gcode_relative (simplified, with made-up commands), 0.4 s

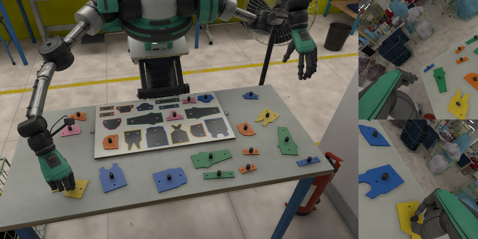R 678 -387 13, 0 0 -100, 87 50 0, 5, tips 15 32 124, 15 60 126, 6 44 74, -10 40 66, -21 39 60. L 466 448 227, -1 -1 -100, -100 -8 1, 96, tips 15 12 123, 21 -106 124, 4 -106 125, -12 -107 122, -28 -104 102. Base. Camera 1261 -135 783, -72 14 -68, 19 98 0

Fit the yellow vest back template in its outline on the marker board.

T1 G91 G1 X-0.2 Y-0.1 Z-1.7 A0.0 B0.0 C0.0 S0.3
T1 M100 (thumb) 1.0 5.1 -1.6
T1 M100 (index) 1.1 -6.3 -2.4
T1 M100 (middle) 0.0 0.0 -2.1
T1 M100 (ring) 0.0 0.0 -1.5
T1 M100 (little) -0.3 0.1 -1.6
